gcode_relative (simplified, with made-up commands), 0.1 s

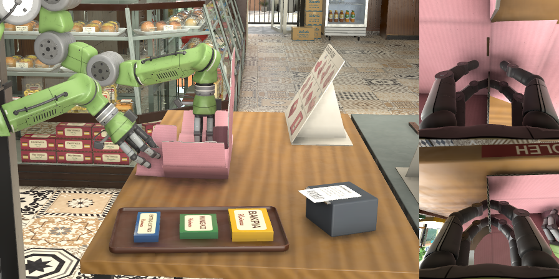R 394 -122 52, 70 0 -71, 1 100 1, 0, tips 18 -6 146, 18 6 146, -18 7 146, -18 -5 145. L 516 121 28, 0 -1 -100, 1 100 -1, 36, tips 18 26 146, 18 -26 147, -18 -7 139, -18 6 140. Base. Camera 651 -1790 571, -6 96 -27, 100 6 0

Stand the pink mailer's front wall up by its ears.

T1 G91 G1 X4.8 Y-0.7 Z2.8 A0.0 B4.7 C0.0 S0.0
T2 G91 G1 X0.0 Y0.0 Z0.0 A0.0 B0.0 C0.0 S37.0
